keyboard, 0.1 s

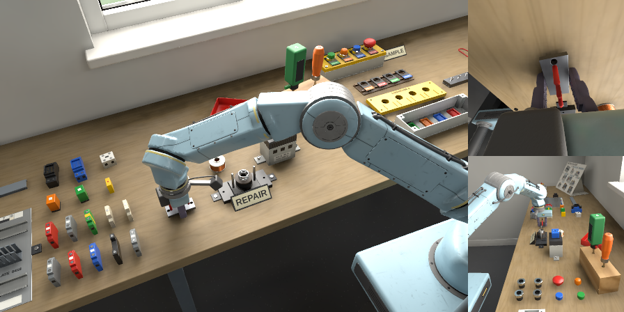R -167 714 520, 0 100 0, -37 0 93, 31. Base. Camera 727, -4 71 70, 100 6 0

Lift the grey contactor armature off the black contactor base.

> z15
